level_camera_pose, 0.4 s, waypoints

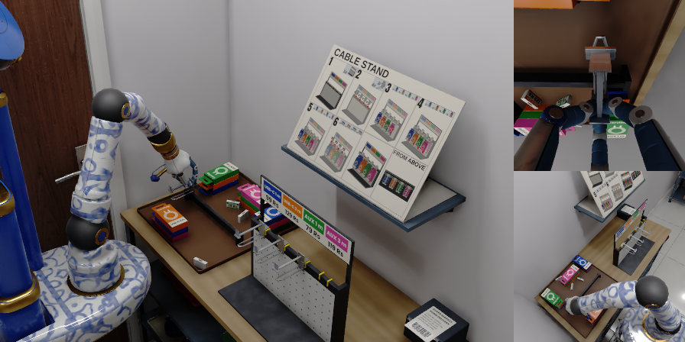R -220 1185 1774, 33 91 25, -17 -20 97, 2, tips 0 -7 146, 7 2 146, -11 7 146. Base. Camera 1290, 0 54 84, 100 0 0
R445796694533591525483480597002t500500500i500500500m500500500 B500500500

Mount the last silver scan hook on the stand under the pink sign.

R446795693531592524483481597000t500504498i494500497m508495496
